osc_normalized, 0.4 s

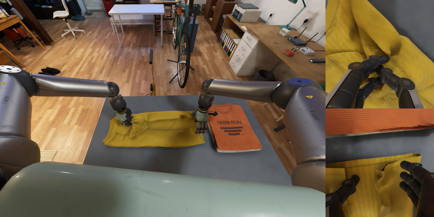R 484 -204 42, -24 -3 -97, -96 -14 24, 79, tips 0 -49 145, 23 48 146, 0 48 147, -23 47 147. L 473 279 41, 0 0 -100, 76 -65 0, 0, tips 0 0 144, 23 6 144, 0 -12 149, -23 6 144. Base. Head 5 55. Camera 128 7 735, 57 5 -82, 9 -100 0

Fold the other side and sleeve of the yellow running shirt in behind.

[0.000, 0.000, 0.000, 0.000, 0.000, 0.000, -0.27, 0.000, 0.000, 0.000, 0.000, 0.000, 0.000, 0.000, 0.000, 0.000, 0.000, 0.000, 0.000, 0.077, 0.039, 0.000, 0.000, 0.000, 0.000, 1.00, 0.000, 0.000, 0.000, 0.000, 0.000, 0.000, 0.000, 0.000, 0.000, 0.000, 0.000, 0.000, 0.000, 0.000, 0.000, 0.000, 0.000]
